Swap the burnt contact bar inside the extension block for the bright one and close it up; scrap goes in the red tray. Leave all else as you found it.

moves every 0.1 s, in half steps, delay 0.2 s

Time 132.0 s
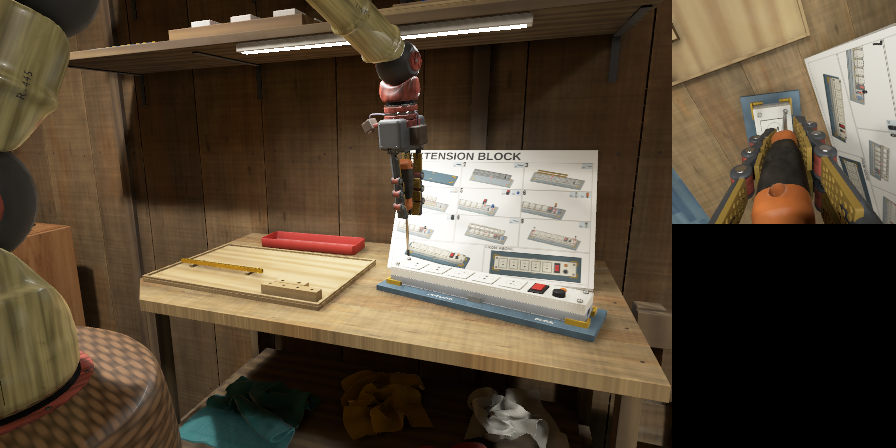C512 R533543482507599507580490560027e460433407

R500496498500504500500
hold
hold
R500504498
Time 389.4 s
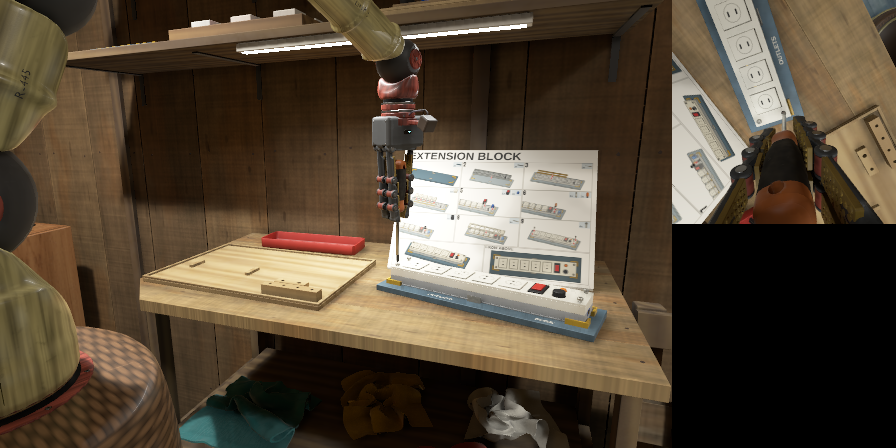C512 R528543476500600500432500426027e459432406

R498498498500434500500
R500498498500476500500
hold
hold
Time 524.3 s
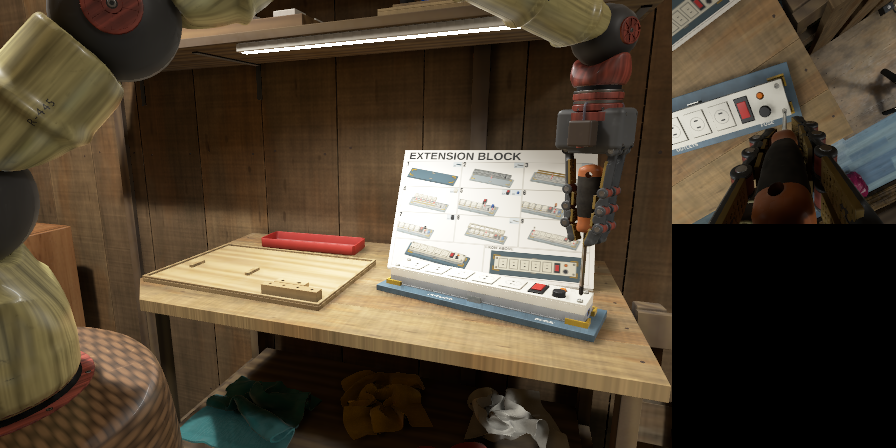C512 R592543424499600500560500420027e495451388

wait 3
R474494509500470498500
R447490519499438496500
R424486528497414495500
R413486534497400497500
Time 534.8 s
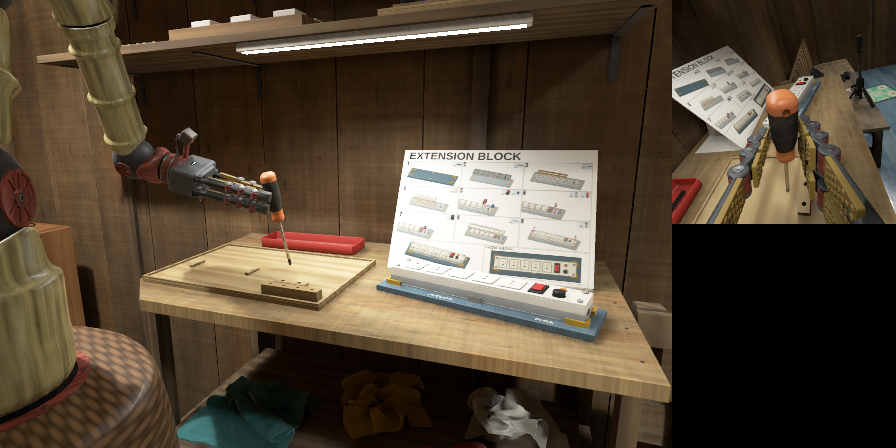C512 R467535474593536487474533409032e407430415

R580546470579528542500
R575558477580534548500
R563566491579542552500
R550570505576548556500
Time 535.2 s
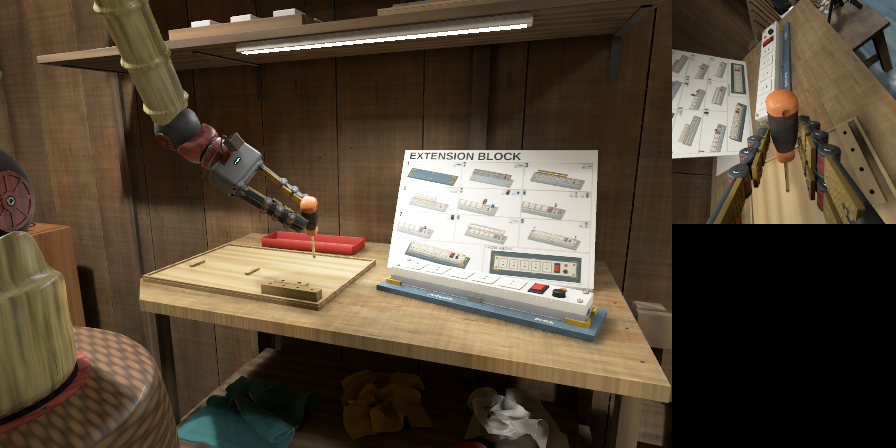C512 R485545468575567499443564448032e419423397

R536568524569552560500
R522558538562552561500
R513538542550546554500
R508522539537538545500
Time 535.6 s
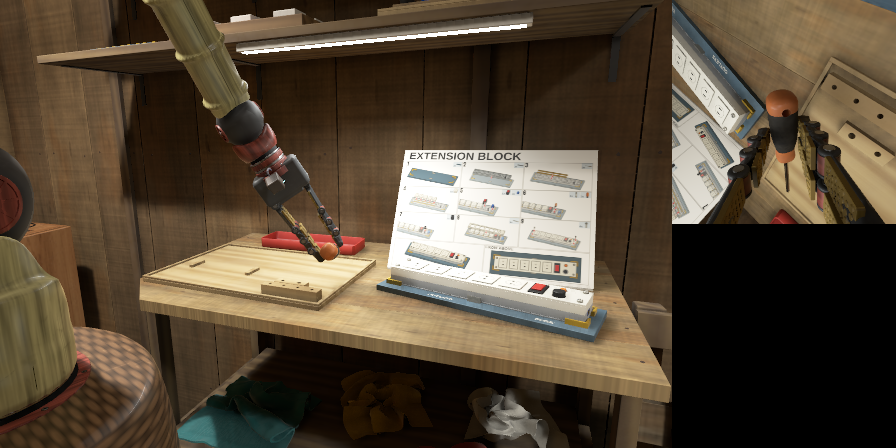C512 R493560472543589517410542508032e430424395

R504512538528532539500
R502510535523530534500
R502520529517522526500
R500534518511512517500
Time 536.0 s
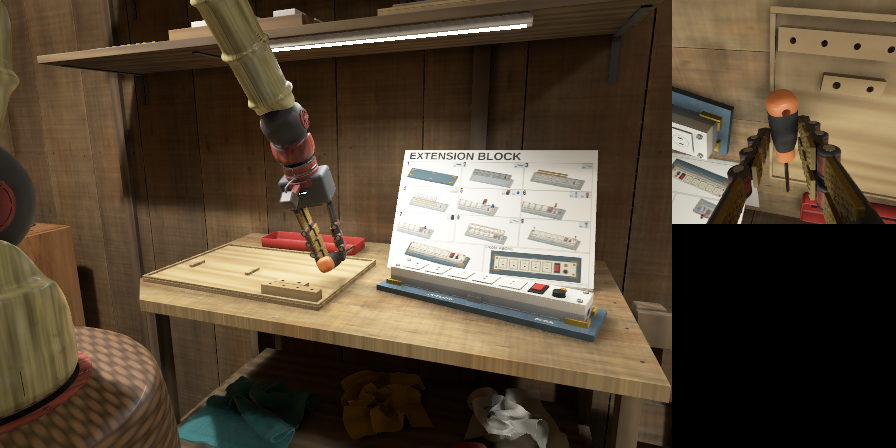C512 R494565481522593528408510539032e439423400

R498540508504504509500
R498536502
R498522498502500500500
hold
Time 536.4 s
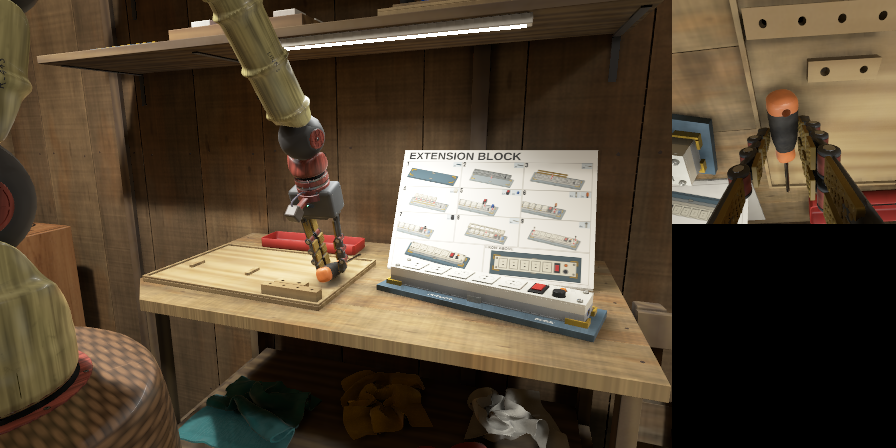C512 R494572483516594531410501544032e444427404

hold
R500498498500500500500
hold
hold
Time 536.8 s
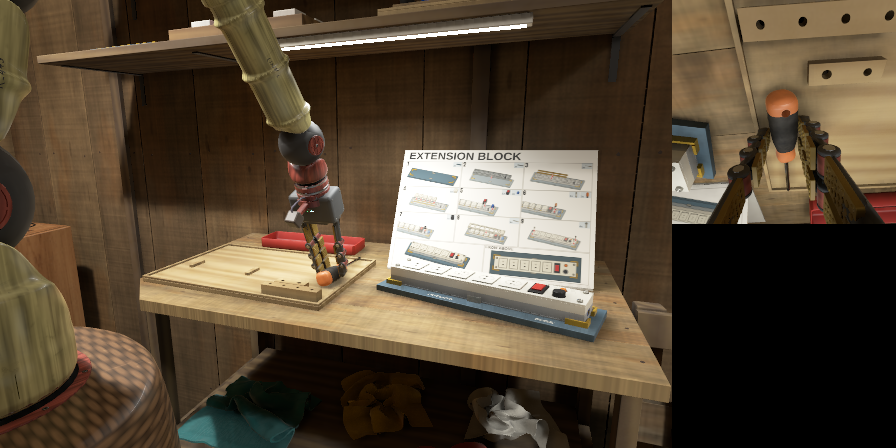C512 R495573483517593532410501545032e444428405

hold
hold
R500496498
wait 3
R500496498500500500520
hold
hold
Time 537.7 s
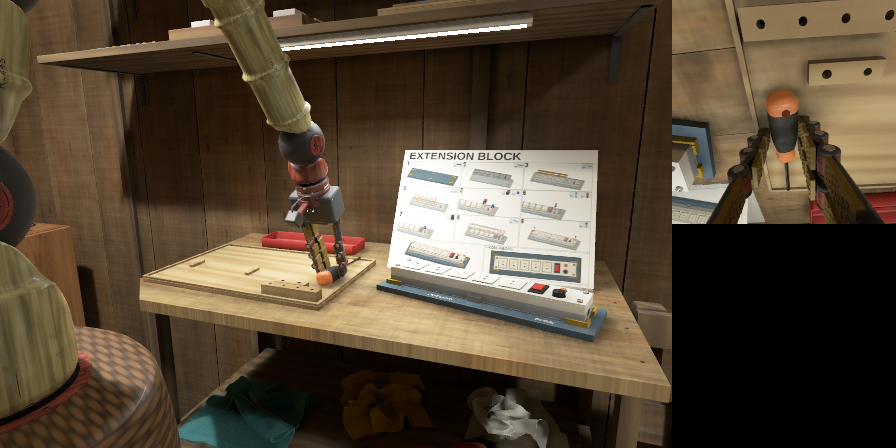C512 R495573483517593532410501544032e444428405

hold
R499498496
hold
hold
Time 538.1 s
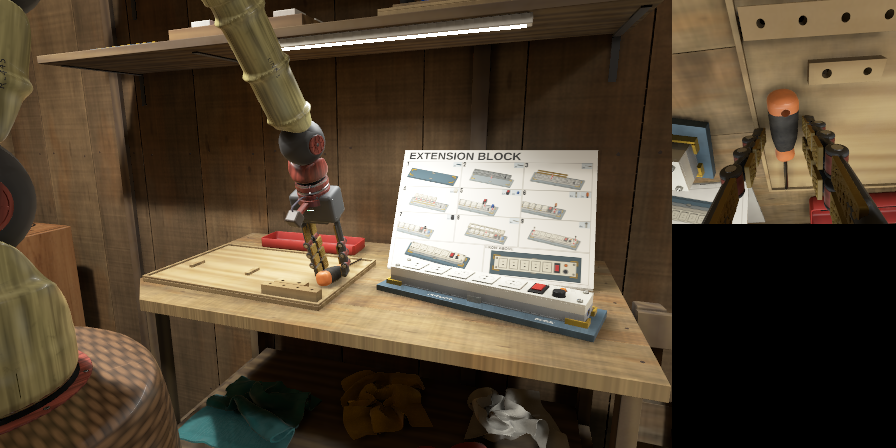C512 R495573484517593532410501545051e444428405

hold
R494476489
R488452479
R486424472
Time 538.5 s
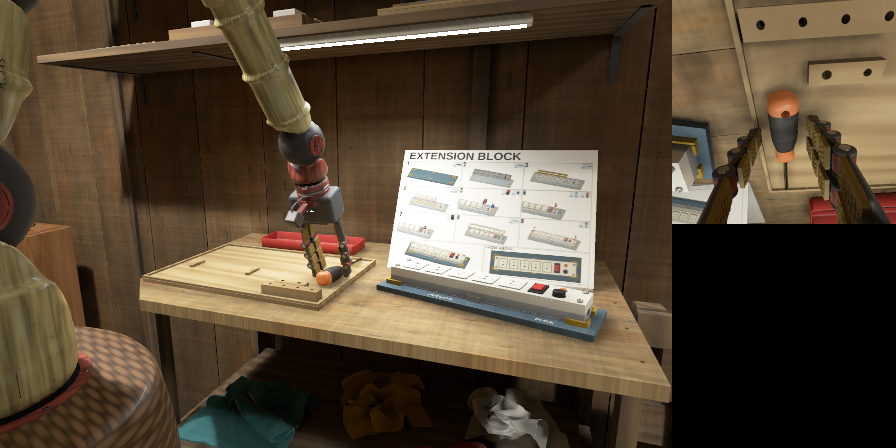C512 R494572483517593532410501544053e443427404

R483408468
R482400469
R484402472498500502500
R485416476
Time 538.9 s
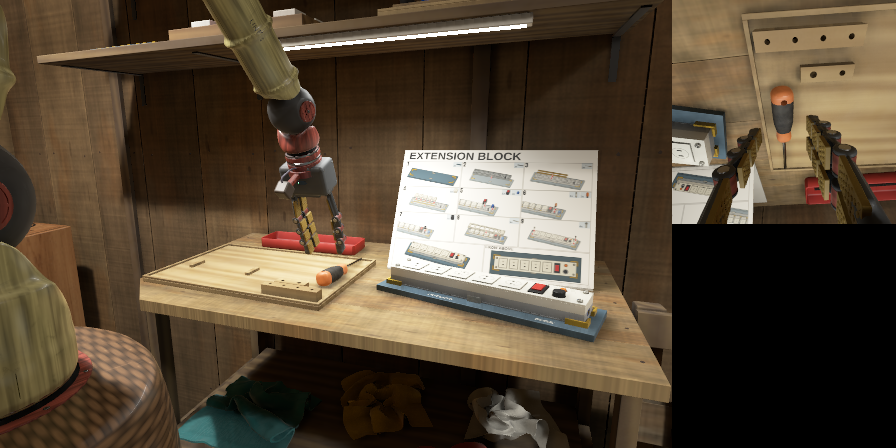C512 R490553477517593533410501544053e435417391

R490434481
R494462489
hold
hold
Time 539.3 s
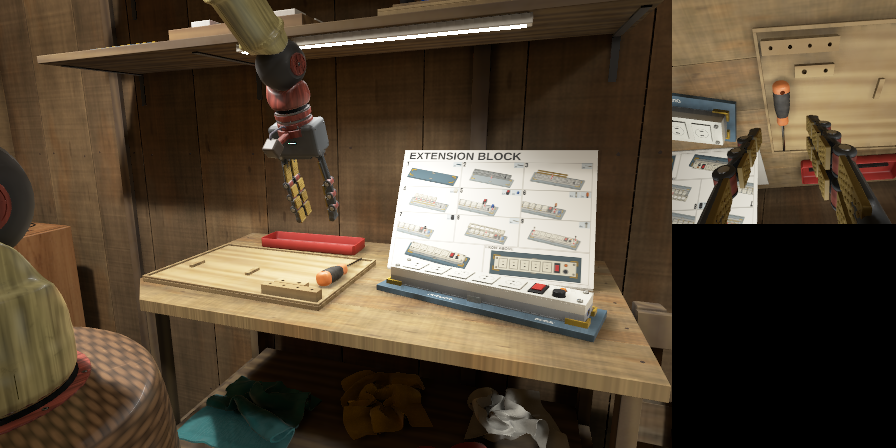C512 R488539473517593532410501544053e428412382

hold
hold
hold
hold
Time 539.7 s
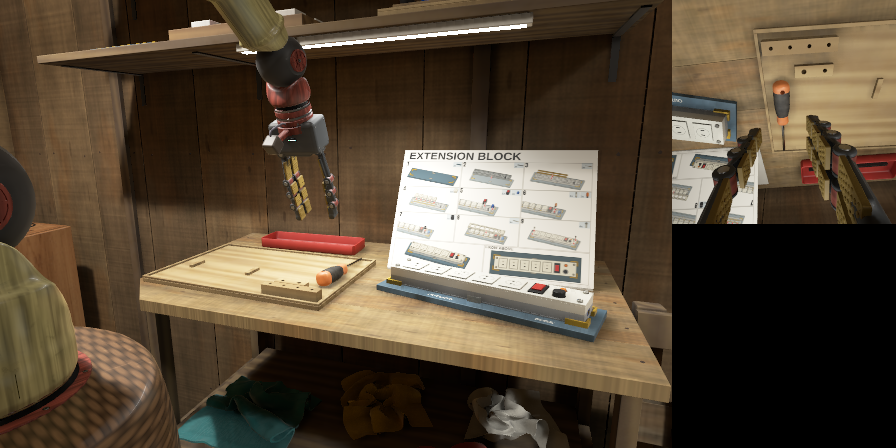C512 R488540473516593532410501544053e428412382

hold
hold
hold
hold
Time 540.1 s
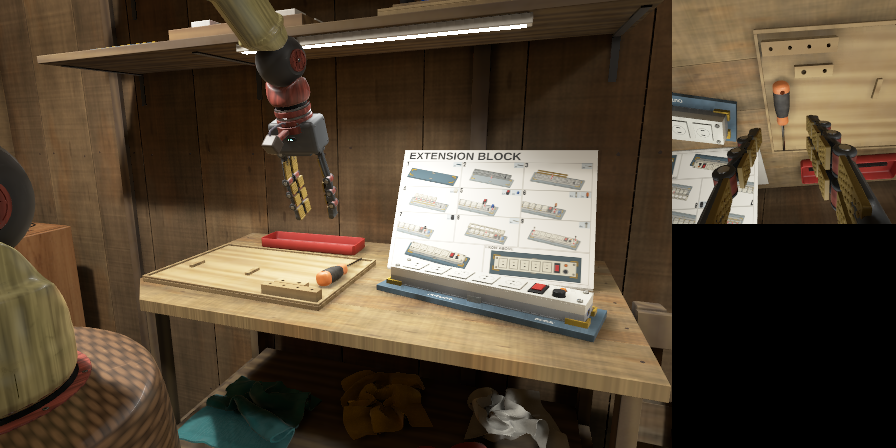C512 R488540473516593532410501544053e428412382

hold
hold
hold
hold
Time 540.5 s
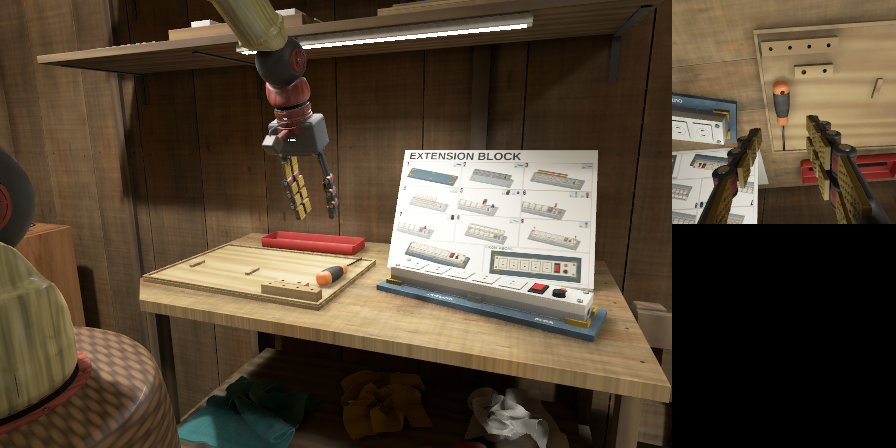C512 R488540473516593532410501544053e428412382

done
